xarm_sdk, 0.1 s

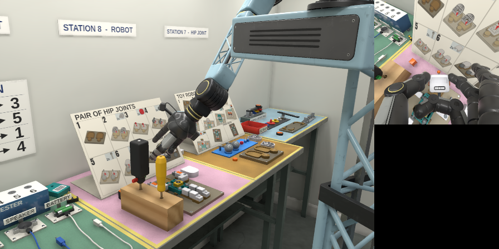R 564 259 131, 36 55 -75, 83 -55 -1, 40, tips 0 -26 176, 30 90 178, 0 37 180, -30 -25 119. Camera -384 599 510, 87 -42 -27, -43 -90 1
arm.set_servo_cartesian([564.2, 259.3, 131.4, -179.2, -41.4, 55.8])
arm.set_gripper_position(226)
arm.move_thumb(0.0, -26.5, 175.5)
arm.move_index(30.3, 90.2, 178.2)
arm.move_middle(0.0, 37.3, 179.9)
arm.move_ring(-30.3, -25.2, 118.8)

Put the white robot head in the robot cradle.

arm.set_servo_cartesian([560.0, 269.8, 123.3, -179.2, -41.4, 48.8])
arm.set_gripper_position(143)
arm.move_thumb(0.0, -14.1, 171.5)
arm.move_index(30.3, 90.0, 178.2)
arm.move_middle(0.0, 19.0, 176.0)
arm.move_ring(-30.3, -25.2, 118.6)
